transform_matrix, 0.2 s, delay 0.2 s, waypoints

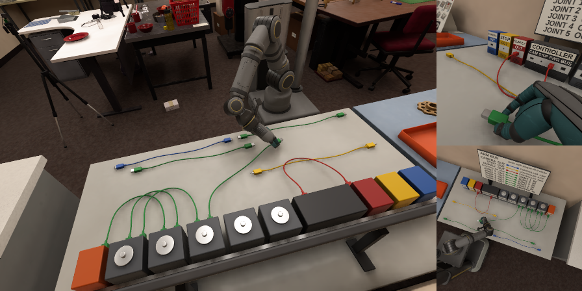R 382 -144 34, -14 56 -82, 97 25 0, 7, tips 13 25 105, 13 51 106, 5 37 62. Base. Camera 885 -414 611, -69 7 -72, 19 98 -9
matrix: -0.203 0.969 -0.137 0.382 0.793 0.245 0.557 -0.144 0.574 0.004 -0.819 0.034; gripper: 0.007; thumb: 0.013 0.025 0.105; index: 0.013 0.051 0.106; middle: 0.005 0.037 0.062
base: 0.000 0.000 0.000

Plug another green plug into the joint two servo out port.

matrix: 0.255 0.948 0.189 0.439 0.773 -0.317 0.549 -0.188 0.581 0.006 -0.814 0.085; gripper: 0.000; thumb: 0.014 0.031 0.103; index: 0.014 0.046 0.104; middle: 0.005 0.037 0.058
base: 0.000 0.001 0.000
